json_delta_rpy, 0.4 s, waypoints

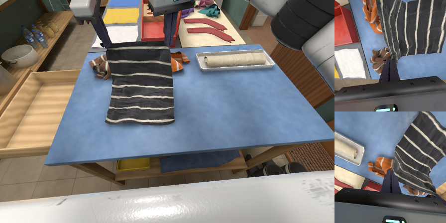R 645 -55 972, 21 5 -98, -34 94 -3, 2. L 649 169 972, 20 -2 -98, -98 1 -20, 2. Base. Head -5 56. Camera 141 -6 1253, 56 -5 -83, -9 -100 0

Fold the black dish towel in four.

{"right": {"position": {"x": -50.1, "y": 1.8, "z": 10.6}, "rotation": {"roll": -2.1, "pitch": 3.8, "yaw": 4.0}}, "left": {"position": {"x": -41.2, "y": 1.8, "z": 10.7}, "rotation": {"roll": 0.6, "pitch": 3.4, "yaw": -1.4}, "grip": 0.04}}
